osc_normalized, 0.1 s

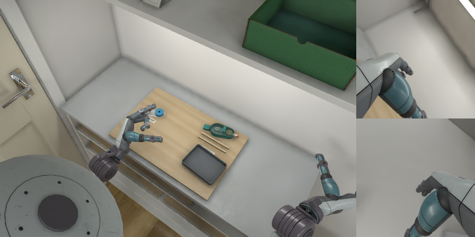R 560 -614 250, 99 -14 1, -13 -98 -15, 119, tips 21 -14 152, 30 130 154, 6 130 155. L 660 5 151, 39 -90 17, -90 -42 -14, 85, tips 21 14 152, 22 -129 153, 8 -54 93. Base. Camera 87 -212 1008, 58 13 -81, 22 -97 0

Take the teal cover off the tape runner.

[0.000, 0.000, 0.000, 0.000, 0.000, 0.000, -1.00, 0.000, 0.000, 0.000, -0.006, 0.000, 0.000, 0.000, -0.050, 0.000, 0.000, 0.000, 0.000, 0.000, 0.000, 0.000, -0.43, 0.000, 0.000, 0.000, 0.000, 0.000, 0.000, 0.000, 0.000, 0.000, 0.000, 0.000, 0.000]
